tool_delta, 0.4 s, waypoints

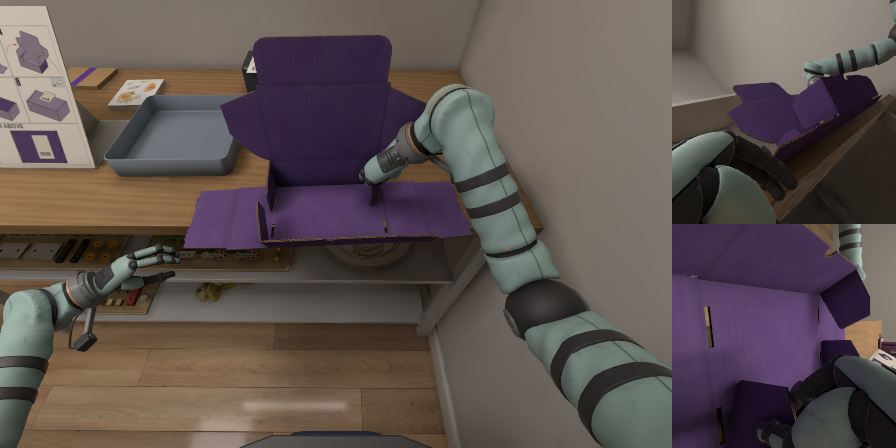R 75 397 416, -3 83 55, -93 18 -32, 0, tips 19 34 103, 17 43 105, 4 35 102. L -316 494 278, 69 57 44, -49 82 -30, 30, tips 12 -18 105, 18 -60 106, 4 -62 105. Base. Head 0 40. Camera 1286, 0 79 61, 100 0 0

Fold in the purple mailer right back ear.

R503501507499501500500t500534478i498476485m501493495 L506491538500499499501t500500500i500500500 B500500500
